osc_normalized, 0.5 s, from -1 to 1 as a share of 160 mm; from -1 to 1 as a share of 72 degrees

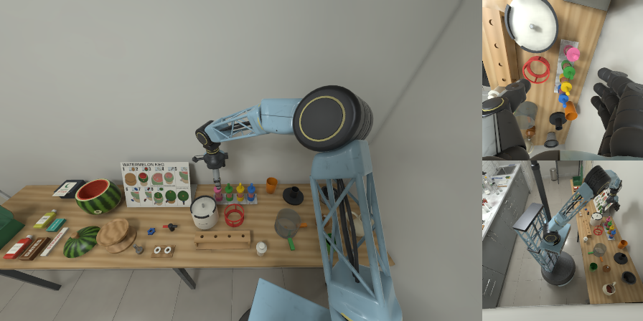R 530 572 304, 11 1 -99, 88 47 11, 118, tips 0 -72 176, 30 71 178, 0 70 179, -30 71 178. Base. Head 22 41. Camera 18 235 932, 70 28 -66, 37 -93 0

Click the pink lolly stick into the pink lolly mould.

done
